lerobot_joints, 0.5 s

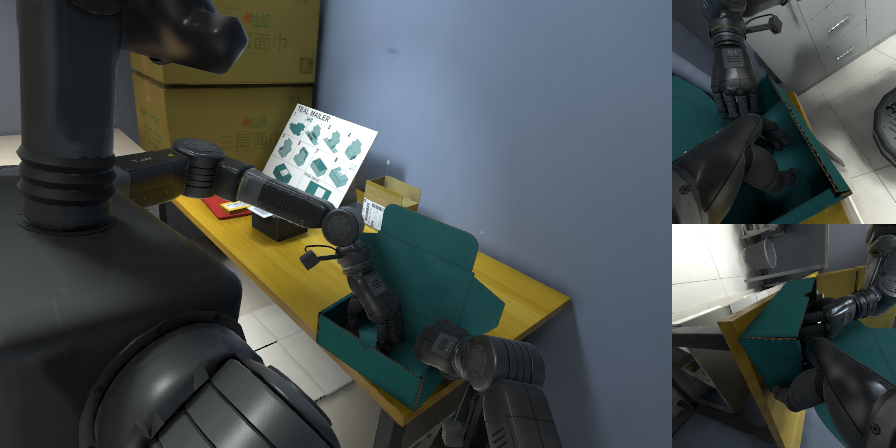R joints 37 48 -31 115 67 -54 -66, 523 -170 31, 65 3 -76, -3 100 2, 13, tips 16 33 124, 21 61 125, 4 62 124, -12 63 121, -27 64 109. L joints 95 23 -98 90 104 -48 -33, 481 -35 18, 0 3 -100, 3 100 3, 35, tips 15 -22 124, 21 -71 125, 4 -72 125, -13 -72 122, -27 -74 109. Torso joints 180. Base. Camera -44 -362 549, 70 57 -43, 67 -74 10
{"right_j1.pos": 37.2, "right_j2.pos": 47.9, "right_j3.pos": -31.4, "right_j4.pos": 114.8, "right_j5.pos": 67.1, "right_j6.pos": -54.5, "right_j7.pos": -66.1, "right_grip.pos": 14, "right_thumb_x.pos": 16.0, "right_thumb_y.pos": 33.1, "right_thumb_z.pos": 123.8, "right_index_x.pos": 21.1, "right_index_y.pos": 60.6, "right_index_z.pos": 125.1, "right_middle_x.pos": 4.2, "right_middle_y.pos": 62.5, "right_middle_z.pos": 123.9, "right_ring_x.pos": -12.2, "right_ring_y.pos": 62.9, "right_ring_z.pos": 121.2, "right_little_x.pos": -27.1, "right_little_y.pos": 64.2, "right_little_z.pos": 109.1, "left_j1.pos": 94.6, "left_j2.pos": 22.9, "left_j3.pos": -98.3, "left_j4.pos": 89.6, "left_j5.pos": 103.9, "left_j6.pos": -48.2, "left_j7.pos": -32.8, "left_grip.pos": 36, "left_thumb_x.pos": 15.0, "left_thumb_y.pos": -21.6, "left_thumb_z.pos": 124.2, "left_index_x.pos": 21.3, "left_index_y.pos": -70.9, "left_index_z.pos": 125.1, "left_middle_x.pos": 4.4, "left_middle_y.pos": -72.3, "left_middle_z.pos": 124.8, "left_ring_x.pos": -12.9, "left_ring_y.pos": -72.4, "left_ring_z.pos": 122.1, "left_little_x.pos": -27.2, "left_little_y.pos": -74.2, "left_little_z.pos": 109.4, "t1.pos": 180.4, "forward.pos": 0.0, "left.pos": 0.0, "turn_left.pos": 0.0}

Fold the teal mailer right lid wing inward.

{"right_j1.pos": 48.8, "right_j2.pos": 46.2, "right_j3.pos": -31.3, "right_j4.pos": 112.1, "right_j5.pos": 79.0, "right_j6.pos": -70.9, "right_j7.pos": -57.5, "right_grip.pos": 33, "right_thumb_x.pos": 15.2, "right_thumb_y.pos": 23.3, "right_thumb_z.pos": 123.7, "right_index_x.pos": 21.1, "right_index_y.pos": 69.8, "right_index_z.pos": 125.1, "right_middle_x.pos": 4.2, "right_middle_y.pos": 69.7, "right_middle_z.pos": 124.8, "right_ring_x.pos": -12.1, "right_ring_y.pos": 70.3, "right_ring_z.pos": 121.2, "right_little_x.pos": -27.1, "right_little_y.pos": 72.5, "right_little_z.pos": 109.1, "left_j1.pos": 94.3, "left_j2.pos": 22.6, "left_j3.pos": -99.4, "left_j4.pos": 89.4, "left_j5.pos": 103.1, "left_j6.pos": -48.6, "left_j7.pos": -32.7, "left_grip.pos": 36, "left_thumb_x.pos": 14.9, "left_thumb_y.pos": -20.9, "left_thumb_z.pos": 124.3, "left_index_x.pos": 22.1, "left_index_y.pos": -69.9, "left_index_z.pos": 126.0, "left_middle_x.pos": 4.4, "left_middle_y.pos": -72.5, "left_middle_z.pos": 124.8, "left_ring_x.pos": -12.9, "left_ring_y.pos": -72.0, "left_ring_z.pos": 122.1, "left_little_x.pos": -27.3, "left_little_y.pos": -74.4, "left_little_z.pos": 109.4, "t1.pos": 180.1, "forward.pos": 0.0, "left.pos": 0.1, "turn_left.pos": 0.0}
